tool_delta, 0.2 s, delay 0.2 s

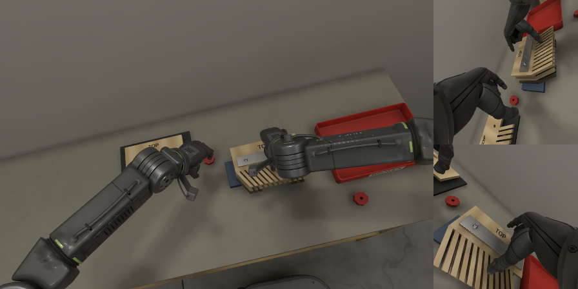R 59 692 303, 1 100 0, -20 0 98, 60, tips 13 -10 103, 13 88 104, 5 37 62, -9 34 55, -18 33 50. L -111 662 258, 0 100 0, -57 0 -82, 30, tips 12 -10 105, 13 -69 106, 5 -36 62, -8 -34 56, -18 -33 50. Base. Camera 814, -10 90 43, 99 11 0

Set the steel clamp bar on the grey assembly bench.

R499500505500500500488t500511503i500491503m500500499r500500499l501500499 L500500500500500500501t500499500i500500500m500500500l501500500 B500500500
